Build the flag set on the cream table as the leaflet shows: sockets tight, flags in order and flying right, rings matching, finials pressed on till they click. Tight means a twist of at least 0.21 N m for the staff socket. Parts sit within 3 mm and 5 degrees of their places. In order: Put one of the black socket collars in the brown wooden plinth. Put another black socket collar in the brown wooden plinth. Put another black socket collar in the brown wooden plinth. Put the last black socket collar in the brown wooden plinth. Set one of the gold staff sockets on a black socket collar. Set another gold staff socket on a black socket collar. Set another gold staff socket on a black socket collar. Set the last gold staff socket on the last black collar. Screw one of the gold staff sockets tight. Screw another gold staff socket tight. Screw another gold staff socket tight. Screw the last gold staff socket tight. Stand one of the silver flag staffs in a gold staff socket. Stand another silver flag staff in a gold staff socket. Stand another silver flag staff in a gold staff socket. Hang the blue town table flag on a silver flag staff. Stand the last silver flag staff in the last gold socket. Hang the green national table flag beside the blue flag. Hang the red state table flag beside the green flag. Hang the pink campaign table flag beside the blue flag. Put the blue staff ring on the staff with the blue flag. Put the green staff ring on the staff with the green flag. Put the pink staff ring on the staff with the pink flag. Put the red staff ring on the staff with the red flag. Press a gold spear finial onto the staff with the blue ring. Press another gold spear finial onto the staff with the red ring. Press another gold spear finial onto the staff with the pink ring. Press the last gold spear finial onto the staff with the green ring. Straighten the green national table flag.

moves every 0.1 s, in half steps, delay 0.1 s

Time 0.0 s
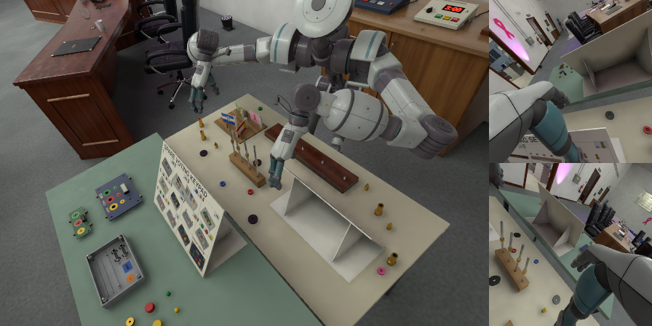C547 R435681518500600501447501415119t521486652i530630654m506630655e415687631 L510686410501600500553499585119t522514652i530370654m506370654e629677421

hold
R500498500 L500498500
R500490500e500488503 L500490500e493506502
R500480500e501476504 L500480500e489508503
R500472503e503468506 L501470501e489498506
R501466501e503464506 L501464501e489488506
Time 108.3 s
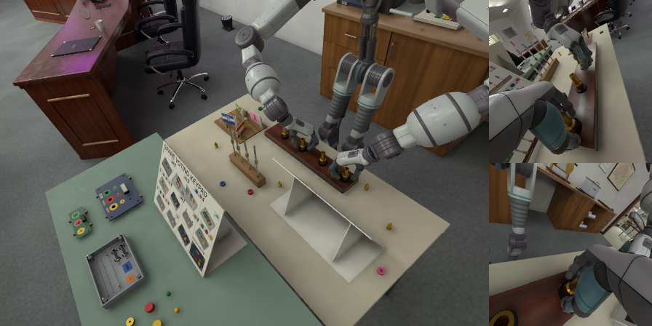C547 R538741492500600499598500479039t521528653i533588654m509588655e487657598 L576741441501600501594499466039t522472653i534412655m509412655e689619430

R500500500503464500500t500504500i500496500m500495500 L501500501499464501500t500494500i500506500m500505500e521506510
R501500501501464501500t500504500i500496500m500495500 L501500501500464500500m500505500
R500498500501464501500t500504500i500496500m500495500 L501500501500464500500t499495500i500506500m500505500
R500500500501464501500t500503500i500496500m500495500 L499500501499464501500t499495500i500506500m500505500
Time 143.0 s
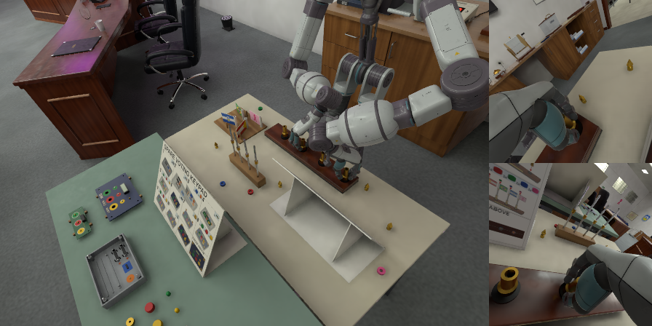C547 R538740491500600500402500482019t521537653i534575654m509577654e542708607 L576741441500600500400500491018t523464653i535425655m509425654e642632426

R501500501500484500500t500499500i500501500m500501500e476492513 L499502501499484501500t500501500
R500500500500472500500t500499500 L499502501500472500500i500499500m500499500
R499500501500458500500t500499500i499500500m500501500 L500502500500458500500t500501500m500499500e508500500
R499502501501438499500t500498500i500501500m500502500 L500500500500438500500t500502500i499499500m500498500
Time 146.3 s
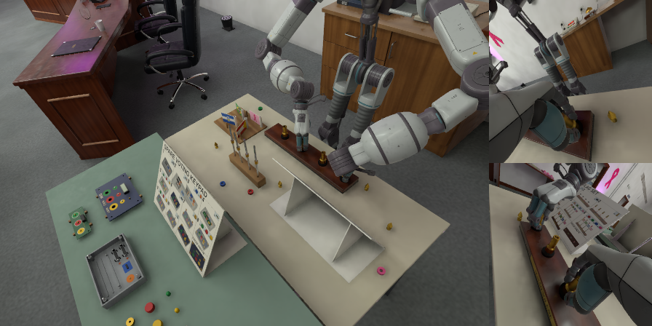C547 R538740492499600494472494404016t517539652i534576654m509576653e510690630 L575741441502600506463506407016t525463653i534425655m508427653e655635426

R500498497500518503500 L501500501500518500500
hold
Lt496471489i498518493m500510495
R499500496500502500500t511528490i497489496m499489495
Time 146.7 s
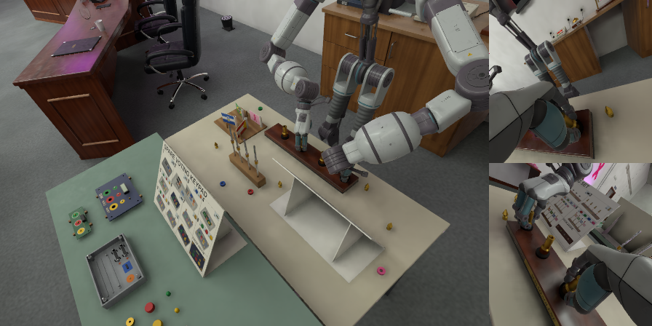C547 R538740492497600495461494408017t517539652i534576654m509576653e515694629 L575741441503600505452506413016t526463653i533424655m508428653e652635426

R499500496500504500500 L503500500500504500500t495471489
R500498497500514500500 L501500499500514500500
R500498497500522500500 L501500499500522500500
R500500497500518500500 L501500501499516499500t494471489i496517494
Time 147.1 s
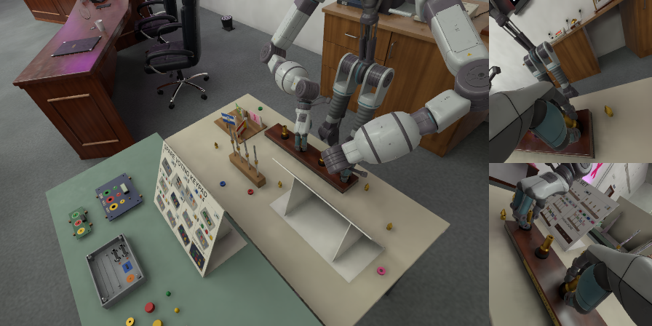C547 R538740492497600495457494410017t518539652i534577654m508575653e516695629 L575741441503600505449506414016t526463653i535425655m508428653e651635426

hold
R501498496t511529489i498487495m500491496
Lt493471489
R501498496499502501500 L501500499500504500500
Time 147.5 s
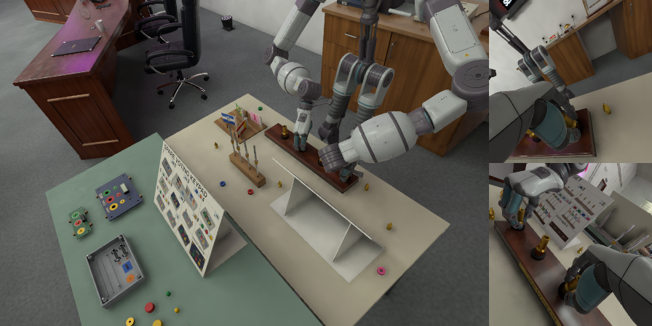C547 R538740492497600495451494413017t518539652i533577654m508575653e518697628 L575741441503600505444506418016t526462653i535425655m508428653e650635426

R501498496499512501500t512529490e510506490 L503500500500514500500
R501498496500522500500 L503500500500522500500t492471489
R501498496500518500500 L501500501499518499500
Lt491471489
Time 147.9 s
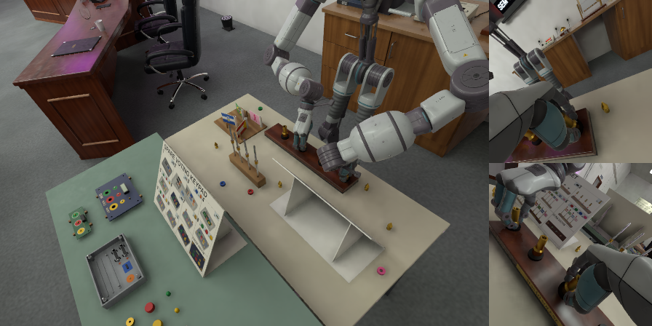C547 R538740492497600495444494417017t520539652i534577654m509575652e520698627 L575741441503600505437506422016t526462653i535425655m508428653e649636426

hold
L503500500
Lt490471489m501509496
R503500494499512501500
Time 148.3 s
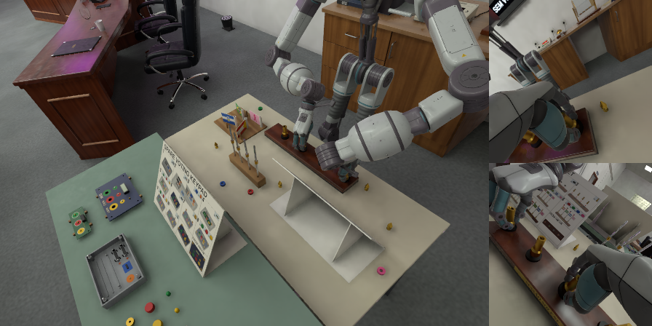C547 R538740492496600496442494419016t520539652i534577654m509575652e521699626 L575741441504600504435506424016t525462653i535425655m508428653e648636426

R503500494499522501500
R503498494500518500500t512529489m500493497
L503500497500502500500t508477493i496519493
L501502493t517481495i496518494m499511495
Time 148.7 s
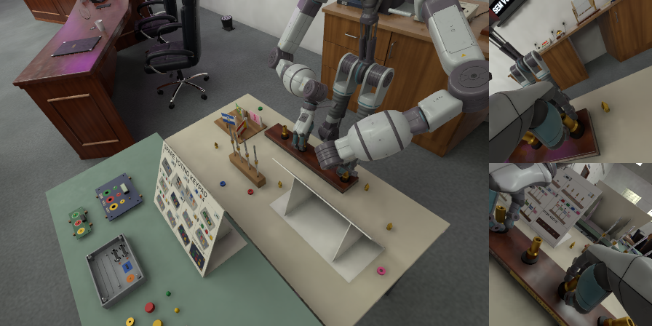C547 R538740492496600496434494425016t519539652i534577654m509574652e525701625 L575741443504600505435506425000t506446646i534427655m509432652e648636427

R503500494
Rt511522493i497489496m500495498 Lt514486496
Rt504507498i499496499m500498499 Lt511494499i498511495m499504497
Rt500499500i500501500m500500499 Lt510510504i500498499m500492501
Rm500501500 Lt509521506i500489500m500487501
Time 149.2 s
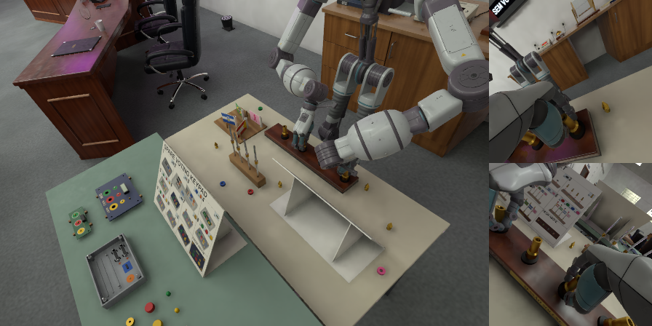C547 R538740492496600496434494425017t518538652i534578654m509575652e525701625 L575740443504600505434506425000t507446647i533426655m509431653e648636427

Rt501500500i500501500 Lt509524506i500488500m500486502
Ri500501500m500501500 Lt512524506i500491500
Rt502499500i500503500m500503500 Lt514514503i500497500
Rt503495500i500506500m500507501 L499498499t506503501
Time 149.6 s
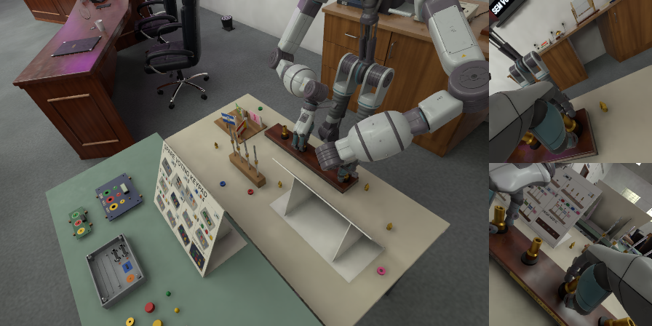C547 R538740492496600496434494425022t517536652i534579654m509577652e525701624 L576741441504600505434506425036t519472653i533414655m509416655e648636427

Rt504494500m500509501 Lt501497500i500501500
Ri500503501m500506502 Lt498495499
R500498500t501499501 L500498500
R500484500 L500488500
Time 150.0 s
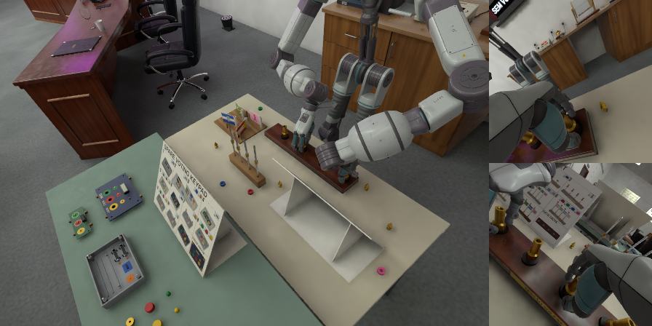C547 R538740492496600496434494425035t521530653i534585654m509585654e526701624 L575741441504600504434506425035t522471653i533415655m509415655e648636426

R500466500 L500474500t499499500
R500434500e483488486 L500450500e511472491
R499410504t500499500i499502500m500501500e474484481 L500430503
R486406520t500498500i499503500m500502500e467478493 L493416507
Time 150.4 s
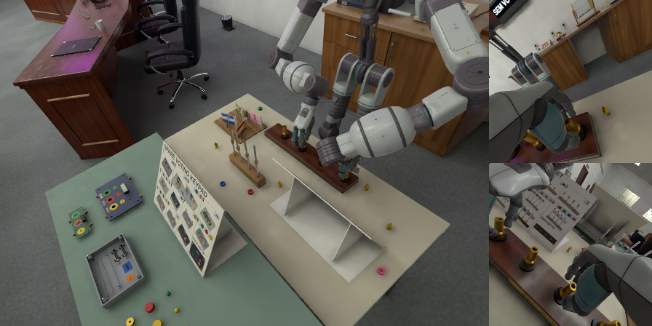C547 R538730492496600495434494425034t521531653i534585655m509586654e524700623 L575733441504600504434506425034t522469653i533415655m509415655e650633426

R474424541503498497500 L489420520500500500500t500501500i500499500m500498500
R453450566504496496500i500501500 L472436540499498501500t500503500i500498500m500497500
R439478583507494496500 L457456559499496501500i500498500
R435506590507494496500e460464601 L445482574499496501500
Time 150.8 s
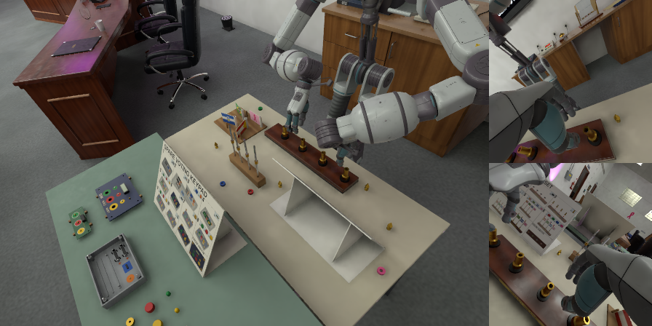C547 R531716502497600497435496424038t521529653i533588655m509587655e517695627 L571718447503600503435504424037t521471653i533413655m509413655e652627424

R439518580504494496500e468462599 L440498579497496503500
R458528554e484474571 L444514572497496503500
R481528526 L454524561497498503500
R494520509501500499500 L472528537
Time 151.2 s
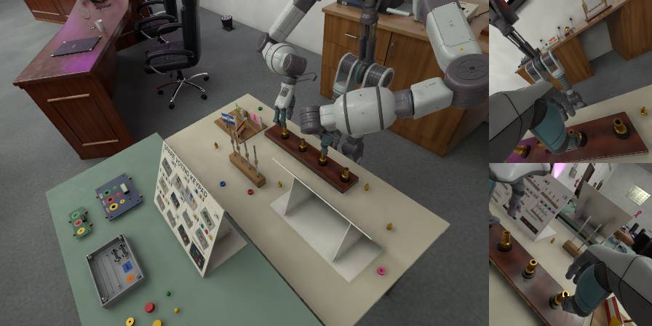C547 R520720516500600499438499422038t521529653i533588655m509587655e511689646 L559718463501600500437501422039t521472653i533413655m509412655e642630425

L486524517500498503500e483508503
L496514504
hold
hold
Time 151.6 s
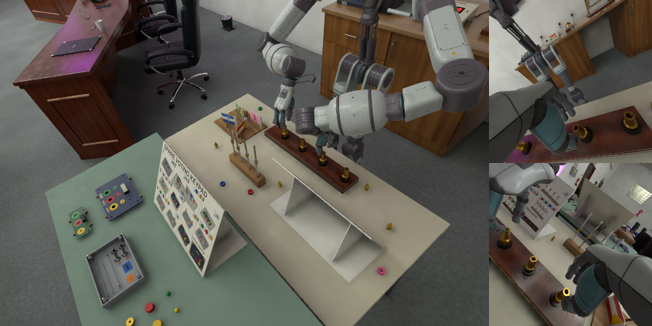C547 R520722517500600500438500422038t521529653i533588655m509587655e511688648 L557723466500600500438500422039t521472653i533413655m509412655e637632426

hold
hold
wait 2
R500502500
hold
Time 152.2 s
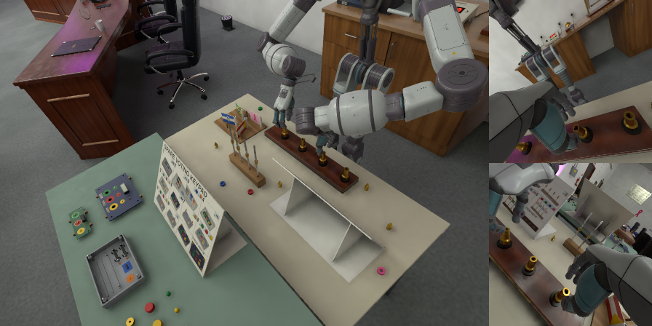C547 R520722517500600500438500422038t521529653i533588655m509587655e511688648 L556723466500600500438500422039t521472653i533413655m509412655e637633426

hold
hold
R500500500500498500500
R500500500500496500500 L500500500500496500500
R500500500500490500500 L500500500500490500500
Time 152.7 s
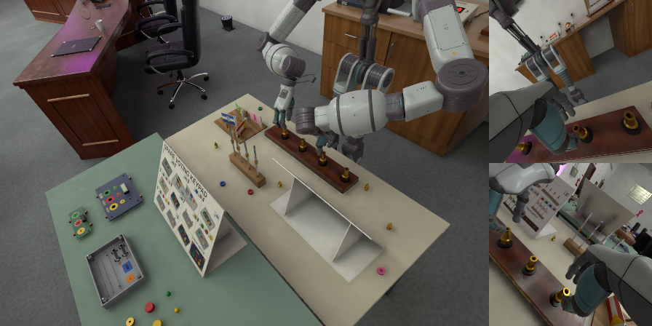C547 R520722517500600500439500421038t521529653i533588655m509587655e511688649 L556723466500600500438500422039t521472653i533413655m509412655e637633426

R500500500500482500500 L500500500500482500500
R500500500500470500500 L500500500500470500500
R500500500500458500500 L501500499500458500500
R500500500501436499500 L501500499501436501500
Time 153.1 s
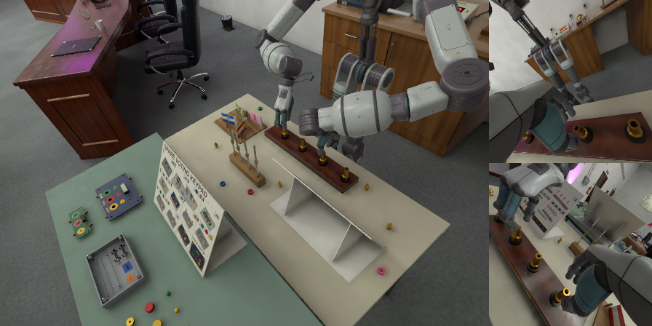C547 R520722517499600500453500412038t521529653i533588655m509587655e508685651 L556723466501600499452500412039t521472653i533413655m509412655e640633426

R500500500501418499500e432420521 L500500500501418501500e578490497
R497500500500412497500 L500500497501412501500
R497500500499414496500 L500498497501414501500
R499500501499418496500 L501500499503416503500e585482502
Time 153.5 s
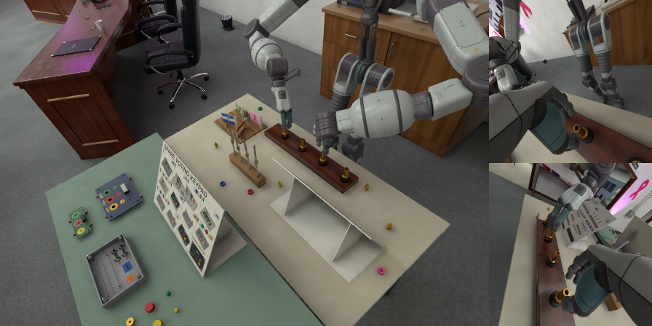C547 R520722517498600501509501400038t521529653i533588655m509587655e495671653 L556723466501600499508499400039t521472653i533413655m509412655e654631425

R497498500500418497500 L501498499501418504500
R497498500501422496500 L501498499501422504500
R497496497501426496500 L503500500500428503500
R501498499503430497500 L503500500500432503500
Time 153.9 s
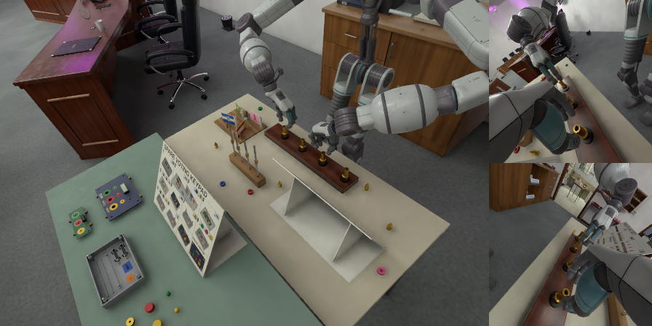C547 R520722517499600499562500421038t521529653i533588655m509587655e486660647 L556723466502600500562499421039t521472653i533413655m509412655e670627426

R501498499501434499500 L501500501500436503500
R501500499501440499500 L501500501501440504500e544498512
R499500499503442497500 L501500501500442503500e543518516
R499498499503442500500 L501500501500442503500e541532521
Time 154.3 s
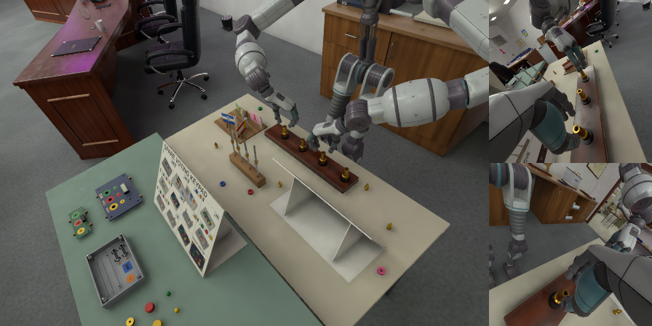C547 R520722517500600499590500457038t521529653i533588655m509587655e483658636 L557723466501600500590499457039t521472653i533413655m509412655e679625428

R501502499503442500500 L501502501500444503500e534538522
R500498497503444500500 L500498500499444501500
R501498499503442500500 L500498500499440501500
R500500500503434500500 L500502500499434501500
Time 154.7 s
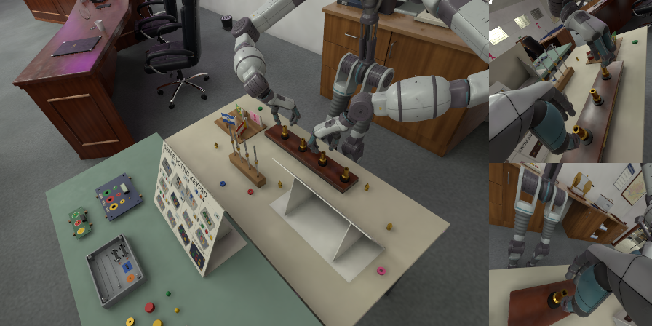C547 R520722517500600499600500498038t521529653i533588655m509587655e482656624 L557723466501600501600499498039t521472653i533413655m509412655e686632432

R500500500503428500500 L499500499499428501500
R499498499503420503500e499476415 L499500499497420500500
R501500499503412503500 L500500500497412500500
R500498497503408503500e492438405 L499500501497408500500
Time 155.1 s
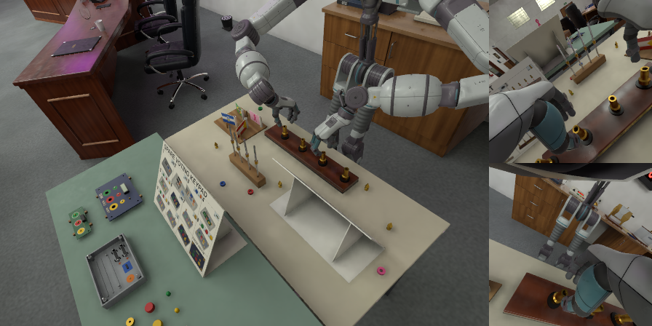C547 R520722517500600499587500550038t521529653i533588655m509587655e482654609 L557723466500600502586499550039t521472653i533413655m509412655e686642435

R501500499504408501500e484408404 L500500500499408499500
R496496499503420503500e486404414 L500500500497422497500
R499502501503438500500e495432436 L501504501497438497500
R499508501503464500500 L500510503497462497500
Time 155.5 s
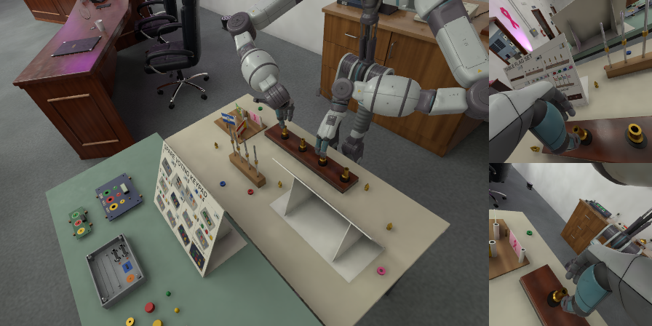C547 R520722517500600499542501591038t521529653i533588655m509587655e480638591 L557723466499600502542499591039t521472653i533413655m509412655e676659441

R500516500501486501500 L499518501
R499536501 L500536503
R499550499 L501550501
R499558499 L503560503e502514510
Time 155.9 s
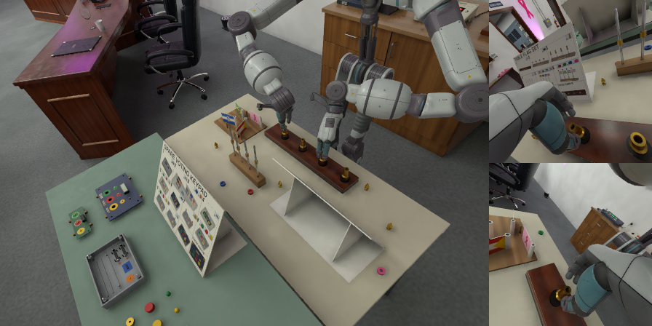C547 R520728517500600500532500595038t521529653i533588655m509587655e480636586 L557728467500600501532499595039t521472653i533413655m509412655e671666444

R499558499t500502500i500499500m500499500 L501560501t500498500i500501500m500501500e500512508
R497548500t500506500i500495500m500495500 L501546501t500494500i500505500m500505500
R499534501i500495500 L501534501t500494500i500505500m500505500
R500516500t500505500i500494500m500495500 L501518501t500495500i500505500m500505500
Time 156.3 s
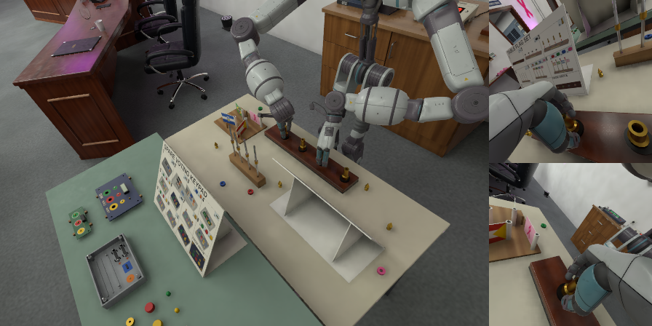C547 R520739517500600500532500595032t521532653i533585655m509584655e483642585 L557739467500600500532500595032t521468653i533416655m509415655e671669447

R500506500t500504500i500495500m500495500e500496497 Lt500496500i500505500m500505500
R500502500500502500500t500505500i500494500m500495500 Lt500496500i500505500m500505500
Rt500499500i500494500m500495500 L500500500500502500500t500496500i500501500m500506500
R501500501500504500500t500499500i500494500m500499500 L500500500500506500500t500495500m500506500
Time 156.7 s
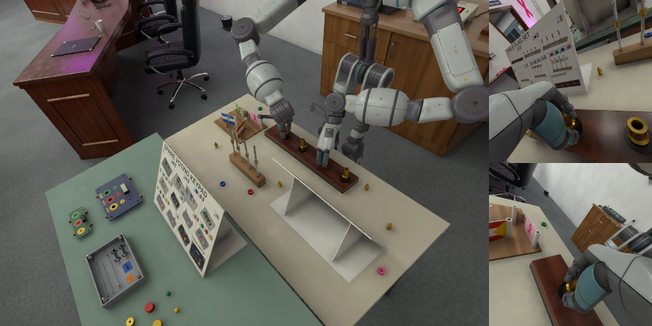C547 R520740517500600500533500595021t521537654i533578655m509579655e484642585 L557741467500600500532500595022t522463653i534420655m509422655e672670447

R500500500500510500500t500503499i500499499m500499499 L500500500500510500500t500499499i500503499m500501499
R500500500500526500500t501509499i500498499m500497499 L500500500500526500500t500495498i500506498m499502498
R500500500500546500500t501511497i499496498m500496498 L500500500500546500500t500492498i499507499m499503498
R500500500499568499500e491518550 L500498500500568500500t500492498m500504499e542430465
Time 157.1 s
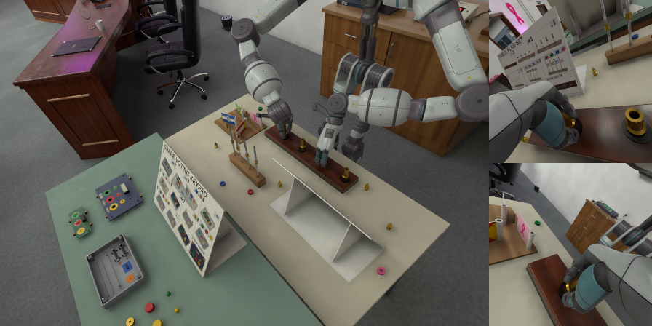C547 R520740517500600500545500589019t521537654i534576655m509577654e484644586 L557741467500600500545500589019t522462653i534422654m509423654e673668446

R501500501497584500500t502510497i499495498m500496498 L501498501501584501500t500491498i499505499m500504499
R501500501497594500500t502511497i499494498 L501498501501594501500t500490497i499505498
R501500501499596499500m500495498e486520592 L501498501501596501500m500505498e532412464
R501498501497588497500t501512497m500496499 L500498500503586503500i499506498
